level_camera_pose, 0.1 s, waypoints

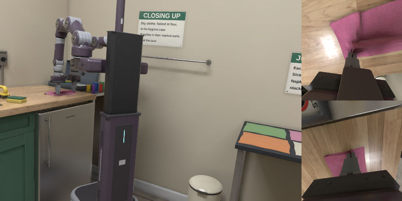R -612 332 2009, -2 100 1, 90 2 -43, 2. L -675 332 1823, 0 100 0, 74 0 67, 2. Base. Camera 1270, 2 18 98, 100 -9 0
R347583752498600501590502457002 L331583706500600500574500567002 B500500500

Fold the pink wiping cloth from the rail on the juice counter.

R348586752499600500590501457000 L332585705500600499580500559000
